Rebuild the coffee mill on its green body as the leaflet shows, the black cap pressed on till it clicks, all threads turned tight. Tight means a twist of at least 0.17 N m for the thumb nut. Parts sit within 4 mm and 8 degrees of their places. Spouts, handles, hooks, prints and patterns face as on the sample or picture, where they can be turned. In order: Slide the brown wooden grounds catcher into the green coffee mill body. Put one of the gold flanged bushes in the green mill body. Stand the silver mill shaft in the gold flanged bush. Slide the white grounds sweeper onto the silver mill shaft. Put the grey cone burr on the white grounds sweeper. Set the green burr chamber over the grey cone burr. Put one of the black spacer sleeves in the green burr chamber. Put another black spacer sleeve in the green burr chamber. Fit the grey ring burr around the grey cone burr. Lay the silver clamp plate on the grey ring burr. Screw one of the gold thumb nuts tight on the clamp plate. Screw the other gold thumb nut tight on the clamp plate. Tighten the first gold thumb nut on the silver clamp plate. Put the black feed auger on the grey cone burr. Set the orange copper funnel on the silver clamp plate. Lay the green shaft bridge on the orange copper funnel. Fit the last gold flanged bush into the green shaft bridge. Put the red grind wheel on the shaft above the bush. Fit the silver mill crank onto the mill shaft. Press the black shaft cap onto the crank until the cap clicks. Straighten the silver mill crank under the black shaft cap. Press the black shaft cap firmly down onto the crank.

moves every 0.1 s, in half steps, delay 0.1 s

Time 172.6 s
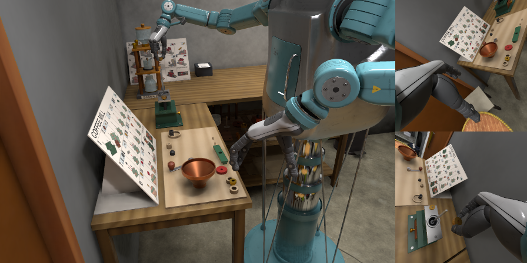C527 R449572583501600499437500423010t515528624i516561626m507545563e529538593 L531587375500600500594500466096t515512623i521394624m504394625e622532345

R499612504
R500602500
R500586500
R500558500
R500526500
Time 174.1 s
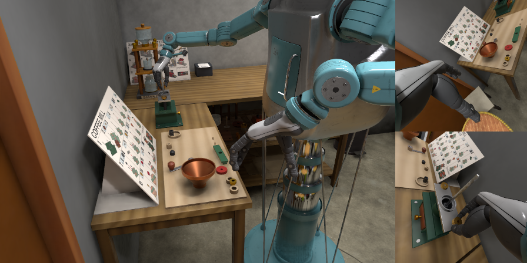C527 R449606585501600500436501423010t516528625i516561626m507545563e529550587 L531587375500600500594500466096t515512623i521394624m504394625e622532345

R500508500
R500516500
hold
R502504499
R502502499
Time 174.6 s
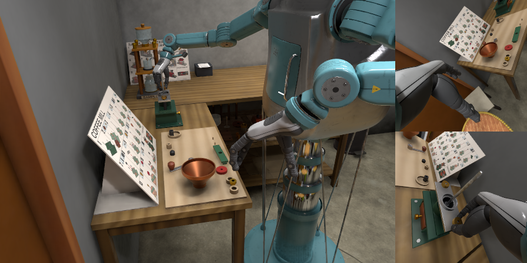C527 R449608585501600500436501423010t516528625i516561626m507545563e528551586 L531587375500600500594500466096t515512623i521394624m504394625e622532345

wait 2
R502500499t501506499i501495499
Rt501500500i500499500
Rt500499500i500501500
R500500500t500498500i500501500
Rt500498500i500502500
R501500502t500497500i500502500
R507500508t500493500i500510499m500499504
R508500516499500503500t500494500m500499506
R502500533t500497499i500508499m499500507
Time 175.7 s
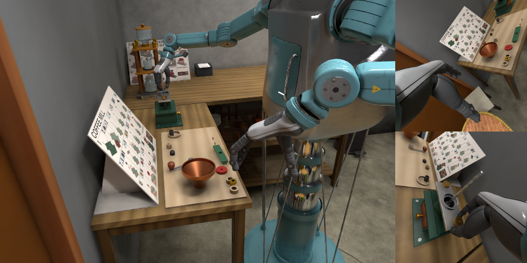C527 R450608586501600500436501423020t516522625i516569626m507544565e529551587 L531587375500600500594500466096t515512623i521394624m504394625e622532345

R495500544t499499500i499503500m499500506
R511500541m499500505
R534500530i500496500m500500504
R545500507e560498542
R545500477i502493500
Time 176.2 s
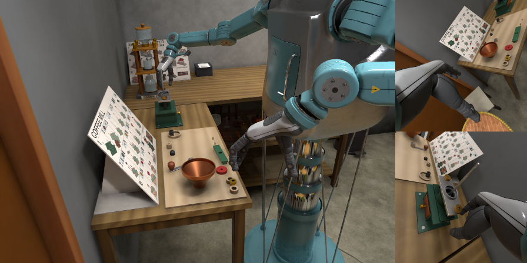C527 R453608595499600500436500424026t515520625i513578625m506544573e529549588 L531587375500600500594500466096t515512623i521394624m504394625e622532345

R525502451i502495500m500500501
R495502446i501500500
R466502470i500501500
R454502496i500503500
R459498523
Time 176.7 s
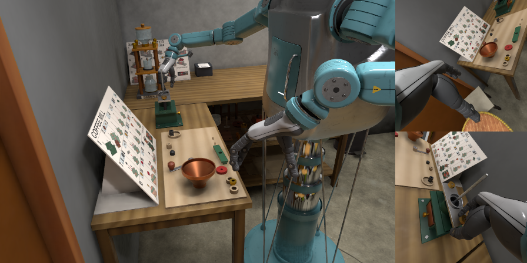C527 R453608586500600499437500423022t515520625i516570625m506544574e535550592 L531587375500600500594500466096t515512623i521394624m504394625e622532345

R478500544i498502500
R508500546
R535500532i499497500
R545500507
R545500477i501494500
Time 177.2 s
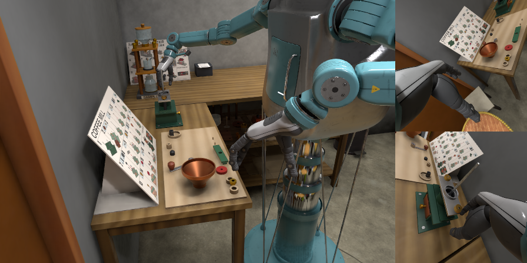C527 R453608595499600500436500423025t515520625i513577625m506544574e529549588 L531587375500600500594500466096t515512623i521394624m504394625e622532345

R525502451i501496500
R495502446i501500500
R466502470i501502500
R451500494
R459498523i499504501
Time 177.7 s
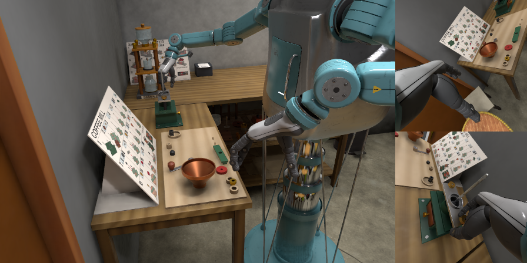C527 R453608586500600499437500423022t515520625i517570625m506544574e535551591 L531587375500600500594500466096t515512623i521394624m504394625e622532345

R478500544i499502500
R510502545i499499500
R535500532
R544500505i500496500
R544500475
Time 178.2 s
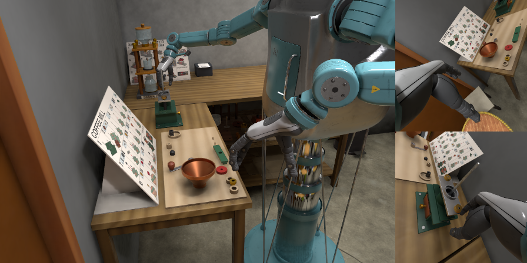C527 R453608595499600500436500423026t515520625i513577626m506544574e529549588 L531587375500600500594500466096t515512623i521394624m504394625e622532345

R525502451i502497500
R495502446i501501500
R467502467
R452500496i500503500
R460498525
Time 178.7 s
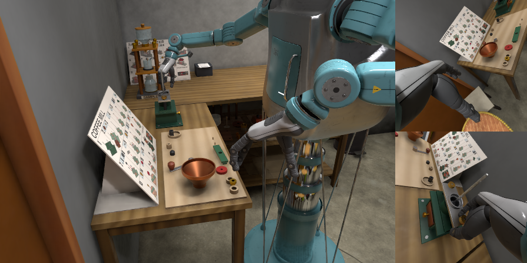C527 R453608586500600500436500423022t515520625i516571625m506544574e535551591 L531587375500600500594500466096t515512623i521394624m504394625e622532345

R478498544i499501500
R509500543
R535502532
R546500504i500497500
R544500475i501495500e569498543
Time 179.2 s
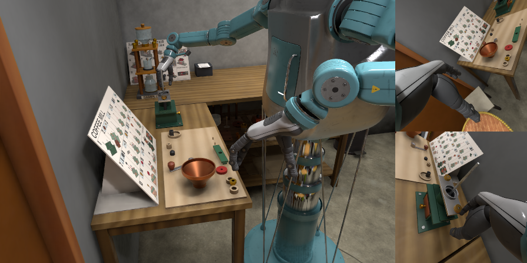C527 R453608595500600500436500423025t515520625i514576625m506544574e529549588 L531587375500600500594500466096t515512623i521394624m504394625e622532345

R523502451i501497500
R496502448
R468502469i500502500
R452500492i500504500
R465498502i499505500
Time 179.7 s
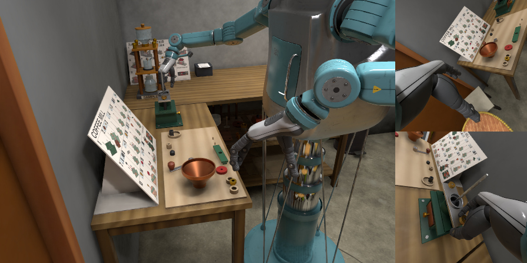C527 R454608586500600500437500423022t515520625i516570625m506544574e535550591 L531587375500600500594500466096t515512623i521394624m504394625e622532345

hold
hold
hold
Ri500499500
R496500512
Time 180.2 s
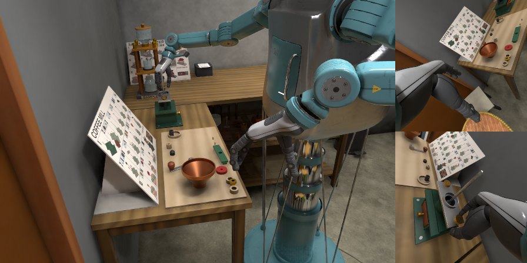C527 R450608587500600500436500423024t515520625i515574625m506544574e530551588 L531587375500600500594500466096t515512623i521394624m504394625e622532345

R489500534
R500500540
R524502536
R541500519i500497500
R549500493i501495500
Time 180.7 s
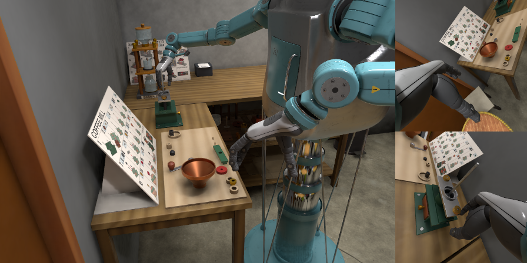C527 R452608595500600500436500423026t515520625i514577625m506544574e527549587 L531587375500600500594500466096t515512623i521394624m504394625e622532345

R538502463i502494500
R510502445
R478500457i501501500
R455500482i500502500
R455500512i499503500
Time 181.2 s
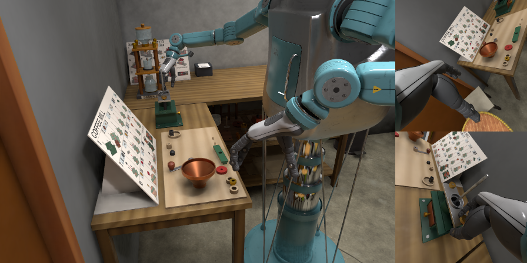C527 R455608587500600500436500423022t515520625i516570625m506544574e536551592 L531587375500600500594500466096t515512623i521394624m504394625e622532345

R467500538
R494500547
R525500540
R541500519
R545500490i501496500
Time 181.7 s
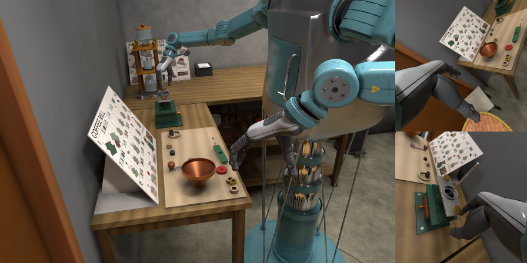C527 R452608595500600500436500423025t515520625i514576625m506544574e527549587 L531587375500600500594500466096t515512623i521394624m504394625e622532345

R535502462
R511500447
R480500456
R455500482i500503501
R455502510
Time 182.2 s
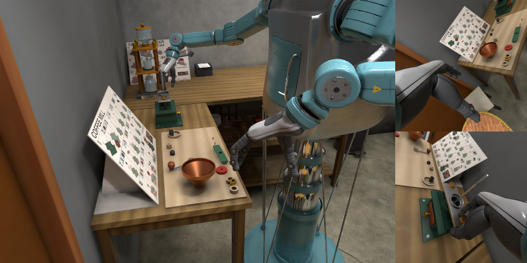C527 R455608587500600500436500423022t515520625i516570625m506544574e537551592 L531587375500600500594500466096t515512623i521394624m504394625e622532345

R465500538i499503500
R493500545i499500499
R524500538
R543500518
R548500491i500496500e568500546
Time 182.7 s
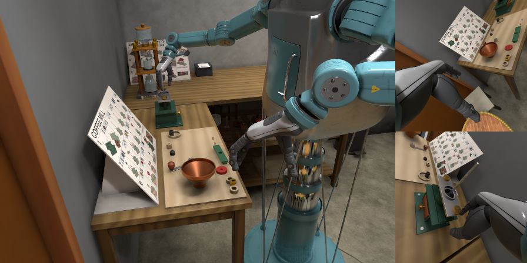C527 R452608595499600500436499423026t515520625i514579625m506544574e527549587 L531587375500600500594500466096t515512623i521394624m504394625e622532345

R538500463i502492500
R522502439i503489500
R503502433i503488499
R505492492501500502500i503491499
R512492498501500502500i503496499 B500500500
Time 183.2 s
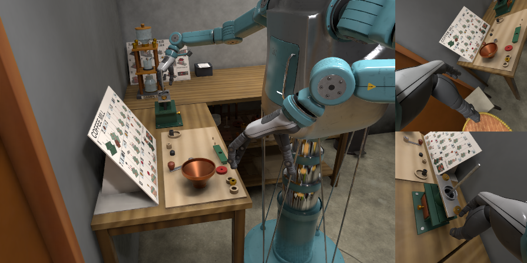C527 R452608593497600503431500428022t515520625i514570625m506543574e536549593 L530586376500600499594500466096t515512623i521394624m504394625e622532345

Ri502497500
Ri500502500
R498504501499496498500i499504501
Rt500502500
R502504506499494496500t500500499i499506501
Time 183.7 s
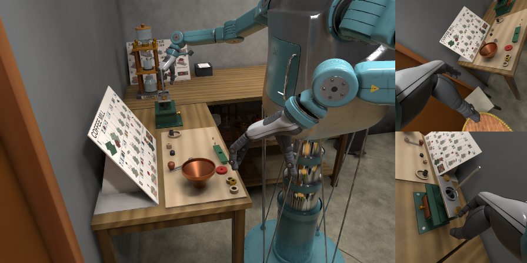C527 R454607594497600503431500428021t515520625i516568625m506544574e537549593 L531587375500600500594500466096t515512623i521394624m504394625e622532345

R505512519494486494500i499506501
R494514519494486494500t500499500i500505501
R475508507i500502500
R467500491i500500499
R467498480i500499499
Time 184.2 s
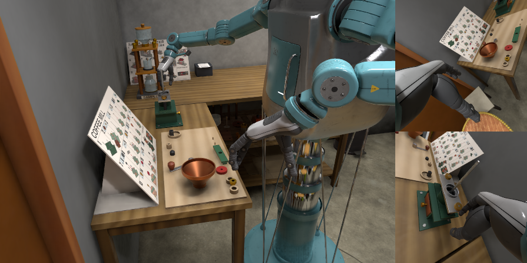C527 R451609596500600499437500422024t515520624i515574626m506544574e527549587 L531587375500600500594500466096t515512623i521394624m504394625e622532345

R475500473
R485500465
R499502462
R512500464
R514500474
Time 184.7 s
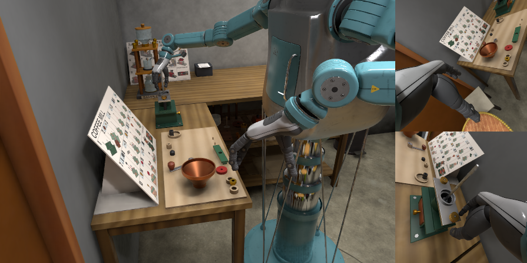C527 R447609588500600500437501423024t515520625i515574625m506544574e524550584 L531587375500600500594500466096t515512623i521394624m504394625e622532345

R509498488
hold
hold
R500500500
R500488500
R500476500
